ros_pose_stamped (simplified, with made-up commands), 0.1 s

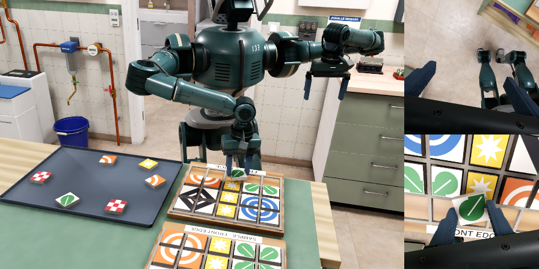R 438 -102 64, 1 -1 -100, -10 -99 1, 47. L 320 241 245, 0 1 -100, -22 -98 -1, 110. Base. Camera 1247 -456 640, -85 25 -46, 26 96 3
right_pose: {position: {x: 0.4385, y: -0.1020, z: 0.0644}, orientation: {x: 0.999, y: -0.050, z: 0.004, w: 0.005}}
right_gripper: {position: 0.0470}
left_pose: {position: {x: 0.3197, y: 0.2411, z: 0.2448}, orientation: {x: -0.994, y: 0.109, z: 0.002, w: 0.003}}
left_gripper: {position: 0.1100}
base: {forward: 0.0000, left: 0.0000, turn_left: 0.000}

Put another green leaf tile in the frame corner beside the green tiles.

right_pose: {position: {x: 0.4495, y: -0.0434, z: 0.0634}, orientation: {x: 0.989, y: -0.150, z: 0.004, w: 0.001}}
right_gripper: {position: 0.0380}
left_pose: {position: {x: 0.3194, y: 0.2414, z: 0.2446}, orientation: {x: -0.994, y: 0.109, z: 0.002, w: 0.002}}
base: {forward: -0.0002, left: -0.0001, turn_left: 0.000}
